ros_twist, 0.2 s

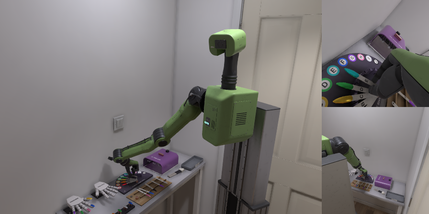R 312 -528 55, -13 4 -99, -84 -53 9, 0, tips 15 35 124, 16 57 125, 6 44 72, -10 40 64. Base. Camera 748 805 902, -41 -87 -26, -91 42 3

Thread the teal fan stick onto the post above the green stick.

twist: {linear: {x: -0.002, y: 0.008, z: -0.001}, angular: {x: 0.02, y: 0.01, z: -0.02}}
gripper: {position: 0.000}
thumb: {thumb_x: 0.000, thumb_y: 0.000, thumb_z: 0.000}
index: {index_x: 0.000, index_y: 0.000, index_z: 0.000}
middle: {middle_x: 0.000, middle_y: 0.000, middle_z: 0.000}
ring: {ring_x: 0.000, ring_y: 0.000, ring_z: 0.000}
cmd_vel: {linear: {x: 0.000, y: 0.000}, angular: {z: 0.00}}
